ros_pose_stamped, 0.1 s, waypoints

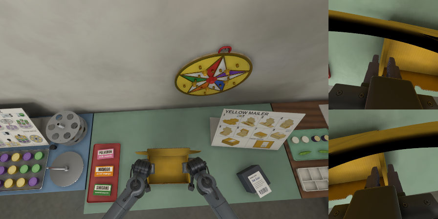R 232 -138 97, 0 0 -100, 2 -100 0, 21. L 226 95 96, 0 0 -100, 2 -100 0, 21. Base. Head 0 69. Camera 216 0 1032, 36 0 -93, 0 -100 0
right_pose: {position: {x: 0.2323, y: -0.1376, z: 0.0966}, orientation: {x: 1.000, y: 0.011, z: -0.001, w: 0.000}}
right_gripper: {position: 0.0207}
left_pose: {position: {x: 0.2264, y: 0.0953, z: 0.0958}, orientation: {x: -1.000, y: -0.012, z: -0.001, w: 0.001}}
left_gripper: {position: 0.0207}
base: {forward: 0.0000, left: 0.0000, turn_left: 0.000}
head: {pan: 0.001, tilt: 1.199}

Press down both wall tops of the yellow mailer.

right_pose: {position: {x: 0.2330, y: -0.1378, z: 0.0959}, orientation: {x: 1.000, y: 0.011, z: -0.001, w: 0.002}}
right_gripper: {position: 0.0000}
left_pose: {position: {x: 0.2268, y: 0.0947, z: 0.0942}, orientation: {x: -1.000, y: -0.012, z: -0.001, w: 0.002}}
left_gripper: {position: 0.0000}
base: {forward: -0.0001, left: 0.0001, turn_left: 0.000}
head: {pan: 0.004, tilt: 1.198}
